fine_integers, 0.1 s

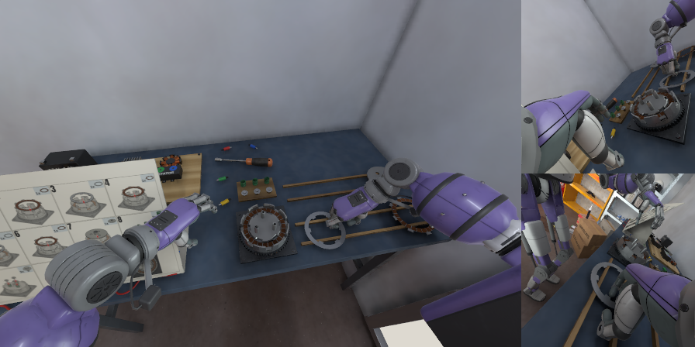R 337 -324 6, 0 -3 -100, 8 100 -3, 15, tips 17 26 106, 17 68 108, 6 43 74, -10 40 66. L 383 59 113, 28 -26 -92, -67 63 -39, 70, tips 15 -4 125, 21 -89 125, 4 -89 125, -12 -90 122. Base. Camera 132 -20 539, 65 -17 -74, -25 -97 0
33703,-32442,596,-1332,-31364,424,1468,1672,2599,10644,1710,6803,10766,590,4330,7419,-990,4015,6592,38267,5940,11280,-11709,26902,-5415,6988,1504,-424,12457,2098,-8923,12542,410,-8900,12535,-1243,-9016,12159,0,0,0

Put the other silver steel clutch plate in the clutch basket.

33635,-32738,496,-1376,-31405,477,1481,1663,2634,10640,1665,6766,10757,583,4356,7381,-991,4007,6537,38256,5954,11257,-11709,26902,-5413,7002,1523,-477,12482,2094,-8972,12526,410,-8991,12535,-1249,-9043,12157,22,-23,0
